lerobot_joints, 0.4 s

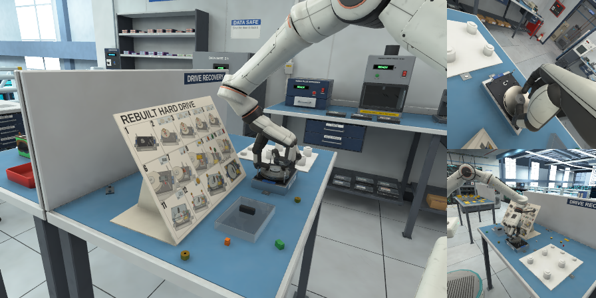R joints 13 50 73 -62 100 106, 613 -260 42, -3 -3 -100, -74 -67 4, 18, tips 24 39 155, 24 95 156, 9 62 105, -14 57 94, -30 56 84. Torso joints 590. Base. Camera 182 433 369, 66 -69 -31, -71 -70 4
{"j1.pos": 12.9, "j2.pos": 50.3, "j3.pos": 73.0, "j4.pos": -62.3, "j5.pos": 100.0, "j6.pos": 105.8, "grip.pos": 13, "thumb_x.pos": 24.0, "thumb_y.pos": 38.6, "thumb_z.pos": 154.8, "index_x.pos": 24.4, "index_y.pos": 94.8, "index_z.pos": 156.3, "middle_x.pos": 9.2, "middle_y.pos": 61.6, "middle_z.pos": 105.3, "ring_x.pos": -13.7, "ring_y.pos": 57.5, "ring_z.pos": 94.1, "little_x.pos": -30.1, "little_y.pos": 55.7, "little_z.pos": 84.4, "t1.pos": 590.3, "forward.pos": 0.0, "left.pos": 0.0, "turn_left.pos": 0.0}

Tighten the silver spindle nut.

{"j1.pos": 12.8, "j2.pos": 50.4, "j3.pos": 73.0, "j4.pos": -62.6, "j5.pos": 100.2, "j6.pos": 106.1, "grip.pos": 9, "thumb_x.pos": 24.0, "thumb_y.pos": 43.6, "thumb_z.pos": 154.8, "index_x.pos": 24.4, "index_y.pos": 89.8, "index_z.pos": 156.2, "middle_x.pos": 9.2, "middle_y.pos": 61.6, "middle_z.pos": 105.4, "ring_x.pos": -13.7, "ring_y.pos": 57.5, "ring_z.pos": 94.2, "little_x.pos": -30.4, "little_y.pos": 55.7, "little_z.pos": 83.8, "t1.pos": 590.3, "forward.pos": 0.0, "left.pos": 0.1, "turn_left.pos": 0.0}
